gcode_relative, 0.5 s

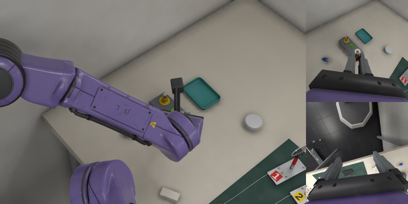R 357 -34 198, 0 0 -100, 0 100 0, 94. L 663 172 105, 50 51 -70, 71 -70 0, 15. Camera 220 -324 1021, 36 49 -79, 84 -55 4

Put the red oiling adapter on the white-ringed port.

T2 G91 G1 X21.7 Y16.6 Z-12.3 A11.8 B-10.9 C-1.1 S9.9
